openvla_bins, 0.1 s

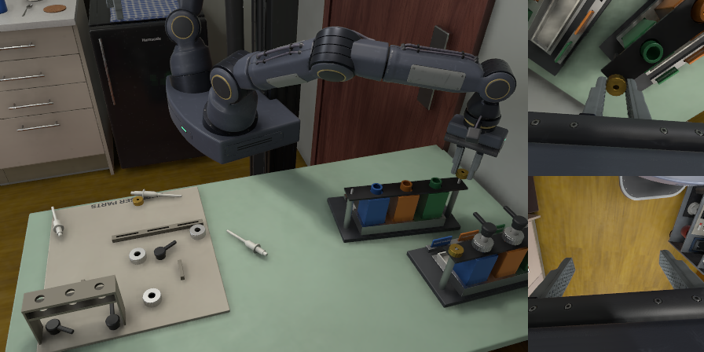R -464 -518 1407, -1 78 62, 47 55 -69, 110. L 451 -12 1025, 0 78 62, -80 -37 47, 25. Base. Camera 775, 1 -78 -62

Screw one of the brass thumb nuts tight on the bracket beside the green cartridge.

128 128 128 128 128 128 255 128 129 129 128 125 128 46 128 128 128
